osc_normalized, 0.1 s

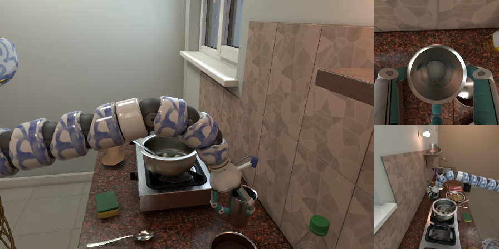R 816 473 907, 31 28 -91, 26 -94 -21, 62, tips 0 -42 147, 35 22 146, -28 17 145. Camera 1021 -138 1403, -50 78 -37, 84 55 3

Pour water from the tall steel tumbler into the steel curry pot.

[-0.001, 0.005, 0.000, 0.000, 0.000, 0.000, 0.34, 0.000, 0.000, 0.000, 0.000, 0.000, 0.000, 0.000, 0.000, 0.000]
